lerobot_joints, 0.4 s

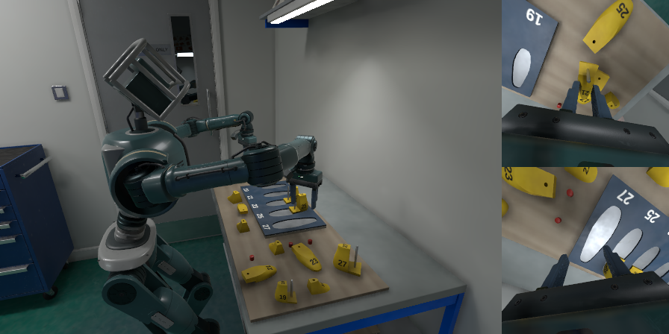R joints 105 28 -106 82 -76 82 9, 530 -138 119, 1 1 -100, -66 75 0, 64. L joints 82 66 -73 98 -92 101 48, 455 374 125, 0 0 -100, -30 95 0, 23. Torso joints 366. Base. Camera 161 -929 579, 22 91 -35, 97 -24 -4
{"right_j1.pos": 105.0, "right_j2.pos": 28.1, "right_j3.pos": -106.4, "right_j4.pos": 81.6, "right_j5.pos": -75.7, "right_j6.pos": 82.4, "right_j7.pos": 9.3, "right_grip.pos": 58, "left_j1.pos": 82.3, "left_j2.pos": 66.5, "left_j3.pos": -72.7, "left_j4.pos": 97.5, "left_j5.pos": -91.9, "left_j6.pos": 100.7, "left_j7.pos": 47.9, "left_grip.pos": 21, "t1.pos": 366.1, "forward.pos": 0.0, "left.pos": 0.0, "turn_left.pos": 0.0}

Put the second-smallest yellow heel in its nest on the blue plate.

{"right_j1.pos": 104.4, "right_j2.pos": 42.1, "right_j3.pos": -107.6, "right_j4.pos": 92.3, "right_j5.pos": -79.7, "right_j6.pos": 81.5, "right_j7.pos": -30.6, "right_grip.pos": 60, "left_j1.pos": 83.8, "left_j2.pos": 47.2, "left_j3.pos": -74.1, "left_j4.pos": 88.9, "left_j5.pos": -94.7, "left_j6.pos": 101.2, "left_j7.pos": 48.3, "left_grip.pos": 12, "t1.pos": 366.1, "forward.pos": -0.3, "left.pos": -0.1, "turn_left.pos": 0.0}
